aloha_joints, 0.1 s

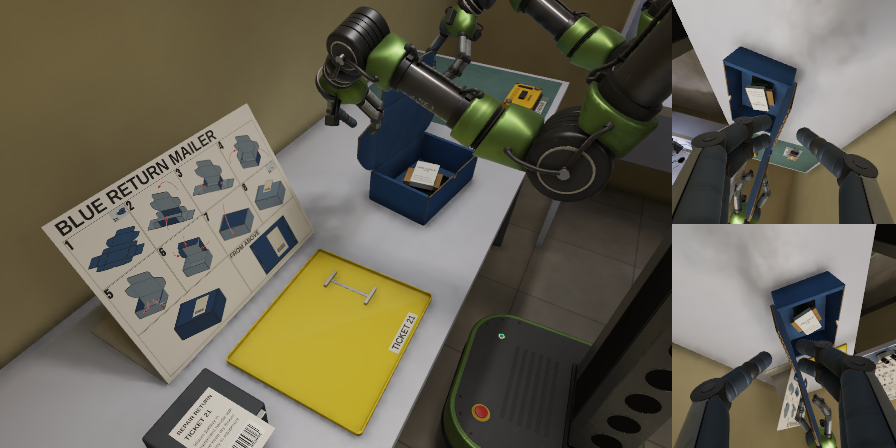R joints 19 -2 115 21 -78 -160, 496 -246 222, 7 52 -85, -91 38 17, 27, tips 0 -22 145, 12 22 146, -12 22 146. L joints -5 12 99 21 -75 -161, 564 66 221, -15 -51 -85, 99 -1 -17, 27, tips 0 22 145, 12 -22 146, -12 -21 147. Torso joints 707. Base. Camera 248 815 667, 33 -67 -66, -89 -45 1
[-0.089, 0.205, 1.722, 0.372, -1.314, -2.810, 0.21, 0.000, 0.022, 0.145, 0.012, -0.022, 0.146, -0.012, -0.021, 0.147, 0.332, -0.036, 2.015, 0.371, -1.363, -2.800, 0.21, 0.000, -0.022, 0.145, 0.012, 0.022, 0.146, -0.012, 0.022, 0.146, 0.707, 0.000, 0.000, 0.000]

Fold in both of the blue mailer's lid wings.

[-0.133, 0.177, 1.671, 0.352, -1.219, -2.802, 0.14, 0.000, 0.014, 0.142, 0.012, -0.016, 0.144, -0.012, -0.014, 0.145, 0.283, -0.069, 1.959, 0.349, -1.263, -2.785, 0.14, 0.000, -0.014, 0.143, 0.012, 0.016, 0.145, -0.012, 0.016, 0.145, 0.707, 0.000, 0.000, 0.000]
